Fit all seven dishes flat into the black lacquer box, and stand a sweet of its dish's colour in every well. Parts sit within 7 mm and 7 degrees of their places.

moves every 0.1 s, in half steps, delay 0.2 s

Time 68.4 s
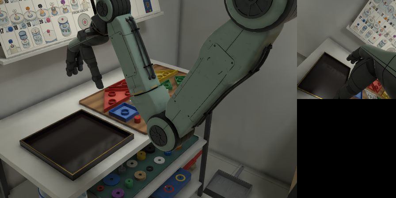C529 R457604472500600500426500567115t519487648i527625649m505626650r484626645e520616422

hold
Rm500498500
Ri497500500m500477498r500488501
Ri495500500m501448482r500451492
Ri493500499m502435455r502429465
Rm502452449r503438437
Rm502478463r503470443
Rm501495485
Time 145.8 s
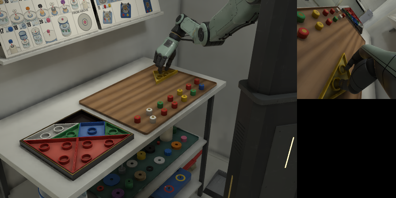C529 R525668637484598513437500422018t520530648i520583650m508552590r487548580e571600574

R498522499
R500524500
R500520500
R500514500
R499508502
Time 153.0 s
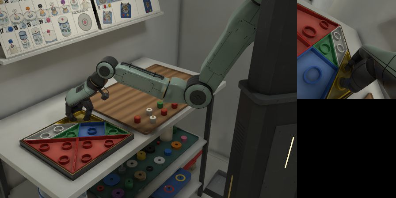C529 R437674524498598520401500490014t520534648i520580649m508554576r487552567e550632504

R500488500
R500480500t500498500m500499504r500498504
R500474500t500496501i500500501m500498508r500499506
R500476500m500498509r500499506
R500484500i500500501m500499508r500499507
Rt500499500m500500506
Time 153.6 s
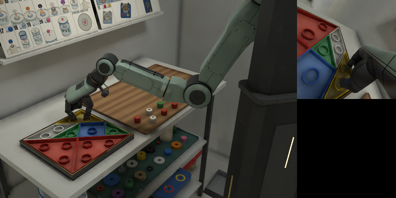C529 R437670524498598520401500490014t520533648i520581649m508553580r487551571e550631504

Rm500500503r500498505
Ri499500500m500501502
R500498500t500499500i500501500r500499502
R500488500t500496500i499504500
R500476500t500492500i500508500m499500501
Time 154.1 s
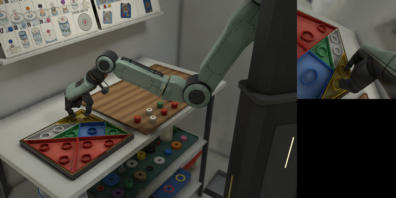C529 R437668524498598520401500490017t520531649i520581650m508552588r487549579e549631504

R500464500t500492500i499508500
R500456500t500494500
R500460500500500500500
R500470500
R500484500
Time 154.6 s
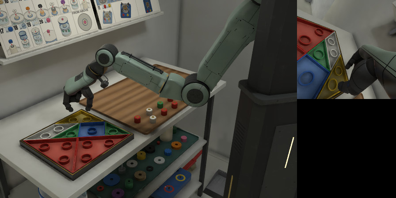C529 R437660524498598520401500490029t520523649i520590650m508552589r487548580e548630504

hold
hold
R501500503 B499500501
B491500501
B478500500
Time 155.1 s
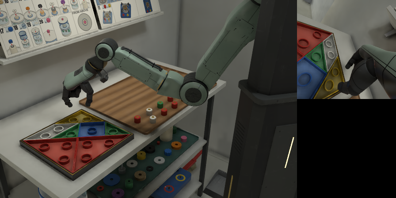C529 R437656524498598520401500490031t519522649i520590650m508552590r487548580e546630505

B468500499
B467500499
B475500499
B488500499
hold
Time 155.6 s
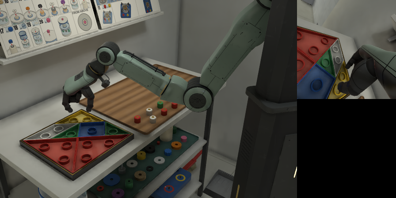C529 R440656512498598521401500489031t519522649i520590650m508552590r487548580e549630493

hold
hold
hold
hold
hold
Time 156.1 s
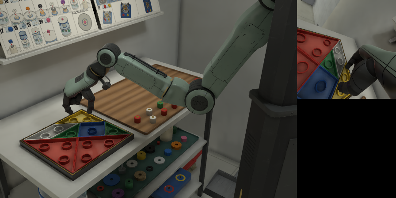C529 R440657511498598520401500490031t519522649i520590650m508552590r487548580e550630490

hold
R517502507498506499500
R539504511496512500500
R566508521493520501500
R588514530491526500500
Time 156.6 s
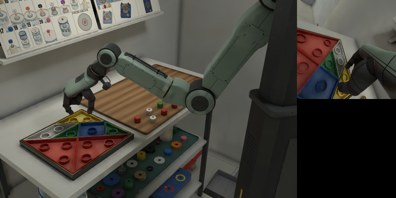C529 R442657511499598520400500492031t519522649i520590650m508552590r487548580e551630490

R602516537488532501500
R610516539488536501500
R616516538488536501500
R617516539488536501500
R608516536488534501500
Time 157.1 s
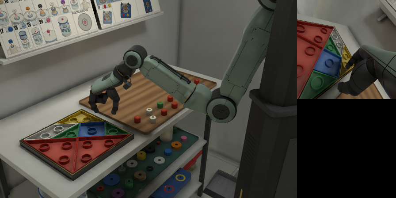C529 R466660519501599511402499518031t519522649i520590650m508552590r487548580e571637488

R592516532490528502500
R563520522495520502500
R532524512498510499500
R511516506499504497500
R502506501
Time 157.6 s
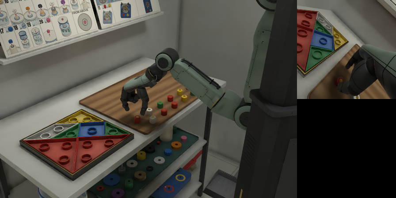C529 R493665527499600500410499545031t519522649i520590650m508552590r487548580e593640482

hold
hold
R500516500t500504500i500497500
R500532500t500507500i500494500
R502530501
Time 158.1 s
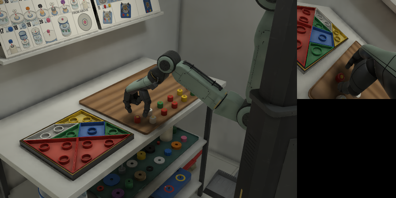C529 R494667527500600500411500546031t519522649i520590650m508552590r487548580e594640481

R500520500t500505500i500494500
R500510500t500504500i501493500
R500504500t500504500i501493500
R500502500t500504500i501493500
Rt500504500i500493500
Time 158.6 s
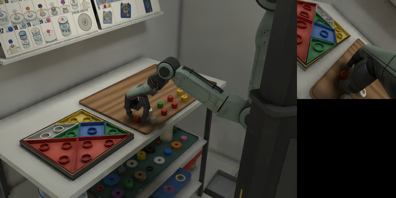C529 R494673527500600500411500546019t520529649i520583650m508552589r487548580e596640480

Rt500505500i500494500
Rt500505500
Rt500503499i501495499
Rt500507498i501492497m500500497r500500497
Rt501510497i502488496m501500496r500500496
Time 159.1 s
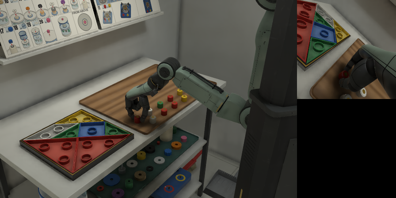C529 R494673527500600500411500546012t520533649i521576651m507552589r487548580e596640480

R500496500
R500480500t501512497m500500496r500500496
R495462497m500500496
R466452482m500500496r500500497
R435454464500500500500m500500496r500501497
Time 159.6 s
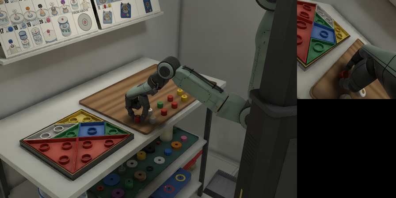C529 R494671527500600500411500546011t520534649i521574650m508552585r487548575e596640480

R411470449
R398486440i501489497m500500496r500501497
R391494437
R391498437m500501497r500501497
R391498437
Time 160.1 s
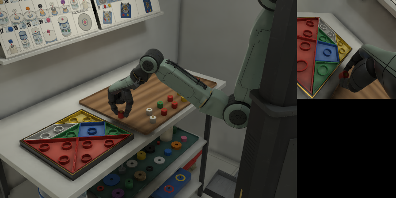C529 R476662517500600500411500546010t519534649i521574650m508553579r487549571e580639485

R391498437
R391500437m500501499r500502499
R393500437
R393500437
R392502439
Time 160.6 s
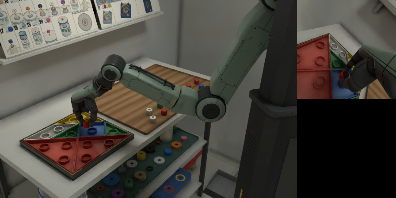C529 R445662499501600500411501546011t519534649i521574650m508554576r487551568e554632484

R401506444
R417512452
R444522469
R470528484
R488520496
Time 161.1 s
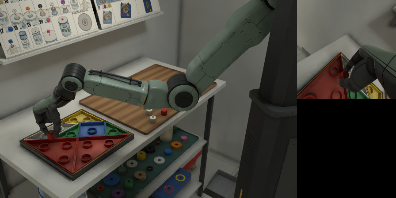C529 R417663482501600500411501546011t519534649i521574650m508554576r487552567e530618477

hold
hold
R502502501
hold
hold
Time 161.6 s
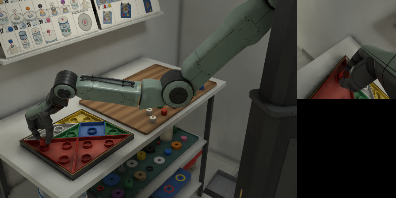C529 R413667480500600500411500546011t519534649i521574650m508554576r487552567e527615476

R499506502t501506499i501494499
R499512502t500501500i500499500
R500516500t500499500i500501500
R500516500
R500512500t500499500i500501500
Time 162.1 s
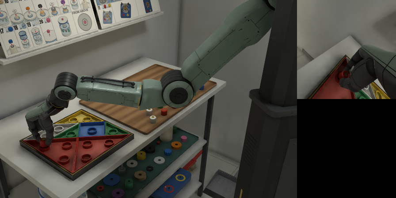C529 R413669480500600500411500546012t519534649i521575651m508554576r487552567e527615476

R500506500t500499500
Rt500495500i499504500
Rt500492500i498511499m500498504r500498505
Rt500490500i498516499m500499504r500496508
Rt500492500i499511499m500500507r500497509
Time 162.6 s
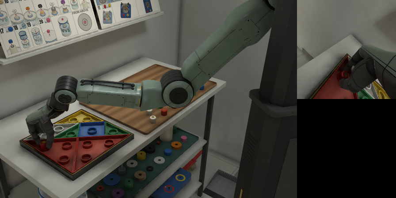C529 R413672480500600500411500546016t519531649i521577651m508554576r487552567e527615476

Rt500496500i500505500m500500507r500499507
Rt500499500m500500507r500500505
R502496501m500499506
R502480501
R505466503
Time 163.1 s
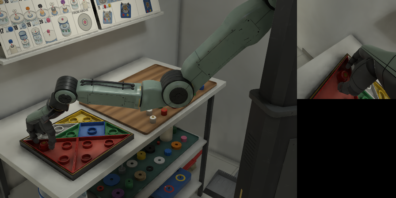C529 R413672480500600500411500546032t519521649i519591650m508553585r487549578e527615476

R528466515500496500500
R558474528500494500500m500500501
R579484539500492500500
R592492544498490499500
R600498550499488497500
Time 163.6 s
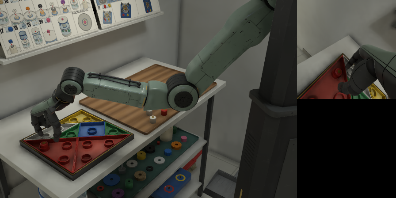C529 R419665484499600500410499544031t519521649i519591650m508552589r487549579e534620478

R606502553501486498500
R612502554501486498500
R614502555499488497500
R614502555499488497500
R614502555499486497500
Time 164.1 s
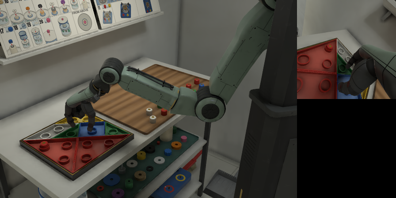C529 R447663497499600500406499533031t519521649i519591650m508552590r487549579e559634484

R613502556499486497500
R613502556501488498500
R614502555501488498500
R612502554499488497500
R607502554500488496500
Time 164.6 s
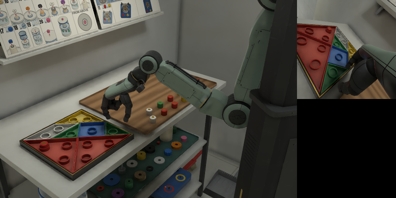C529 R478663512499600500402499521031t519521649i519591650m508552590r487549579e585640484

R599504549502488496500
R584508542501490498500
R556518527499494497500
R527522514
R509514505
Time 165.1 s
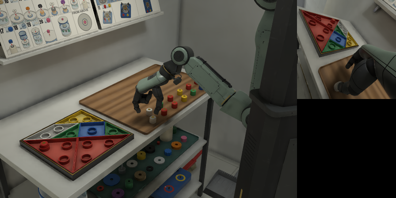C529 R506664526499600500401499510031t519521649i519591650m508552590r487549579e599640477

hold
hold
R502516501t500503500i500497500
R502532501t500505500i500495500
R500532500t500505500i500495500
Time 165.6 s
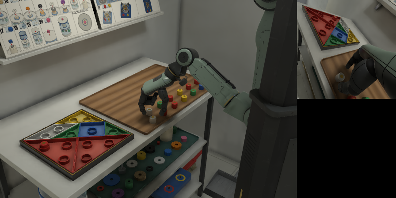C529 R510667527500600500400500509031t519521649i519591650m508552590r487549579e600640476

R500520500t500505500i500495500
R500510500t500505500i500495500
R500504500i500495500
Rt500505500i500495500
Rt500505500i501495500
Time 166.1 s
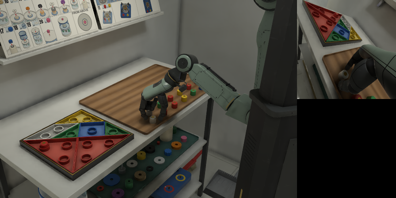C529 R510673527500600500400500509022t519528649i520585650m508552590r487549579e602640474

Rt500505500i501495500
Rt500505500i501495500
Rt500505500i500495500
Rt500502499i500498499
Rt501505498i501494498m500500498r500500499
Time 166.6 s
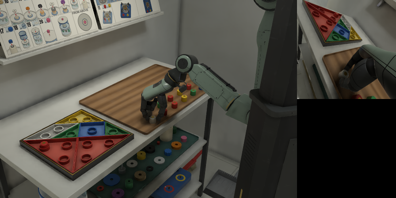C529 R510673527500600500400500509011t519535649i521578650m508552590r487549579e602640474

R500498500t501509497i501491497m500499496r500500496
R500480500t501510497i501490497
R495462497500498500500m500500496r500500496
R465454489500496500500m500500496r500500497
R433456481500496500500m500500496r500500497
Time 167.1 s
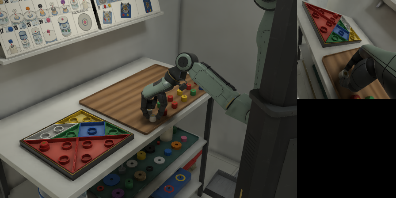C529 R510670527500600500400500509009t520536648i521576650m508552586r487549576e601640475

R406468473500494500500m500500496r500500497
R389484467500492500500m500500496r500501497
R382494463500490500500
R382498463499490502500m500500496r500501497
R382498463499492502500
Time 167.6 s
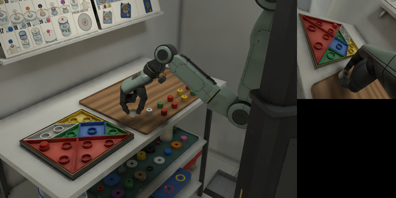C529 R487662520501600500400501503010t520536648i521576650m509552580r487549571e588640485

R382500463499492502500
R383500464499490502500m500502499r500501498
R382500466500490504500
R382500466500492504500
R383500464501492503500
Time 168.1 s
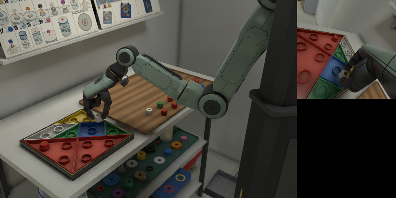C529 R454662510502600500400502494010t520536648i521576650m509553576r487550568e562634492

R389500467501492503500
R396500471500492504500
R404504473498494504500
R414510475498494504500
R431516480
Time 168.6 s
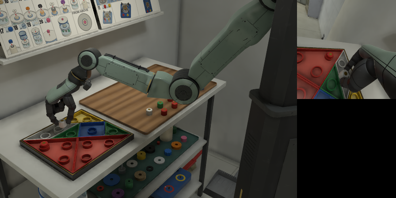C529 R423662500501600500401501486010t520536648i521576650m509554576r487551567e536621493

R458526489501498503500
R481526497
R496514500
hold
R501502503501500503500
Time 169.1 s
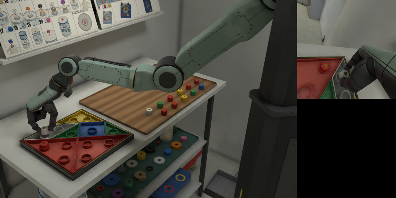C529 R409667496501600500401501483010t520536648i521576650m509554576r487551567e523610493

hold
hold
hold
R502506501t500507498i501493498r500501500
R500512500t500503499i500497499
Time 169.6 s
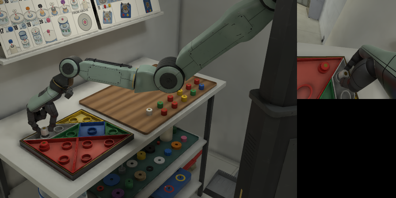C529 R409668496500600500401500483010t520536648i521576650m509554576r487551567e523610493

R500518500t500499500i500501500r500499500
R499516502r500499500
R500512500t500499500i500501500
Rt500499500i500501500
Rt500497500i499502500
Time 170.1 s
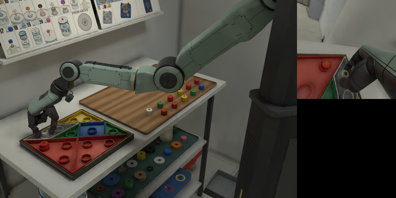C529 R409671497500600500401500483013t519534648i521578650m509554576r487550567e523610493

R502500501t500494500i499507500m500499503r500499503
Rt500490500i499510500m500499508r500499506
Rt500491500i499510500m499498509r500497508
Rm499499508r500499507
Rt500497500m499500506r500500506
